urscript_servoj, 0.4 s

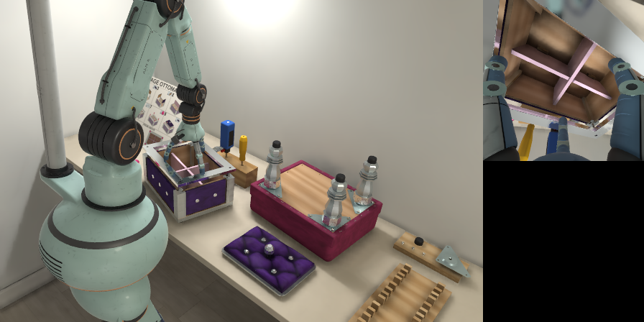R joints -14 24 132 5 20 -64, 349 101 163, 1 5 -100, 28 96 5, 142, tips 0 -94 141, 72 39 146, -71 40 147. Torso joints 321. Base. Camera -496 -825 903, 67 54 -51, 66 -75 6
servoj([-0.2493, 0.4117, 2.3022, 0.0811, 0.3407, -1.1144])
rq_move(0)
set_thumb([0.000, -0.094, 0.141])
set_index([0.072, 0.039, 0.146])
set_middle([-0.071, 0.040, 0.147])
set_torso([0.321])
set_base([0.000, 0.000, 0.0000])

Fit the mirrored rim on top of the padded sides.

servoj([-0.2525, 0.4170, 2.3021, 0.1051, 0.3284, -1.1297])
set_thumb([0.000, -0.104, 0.134])
set_index([0.093, 0.049, 0.133])
set_middle([-0.092, 0.049, 0.134])
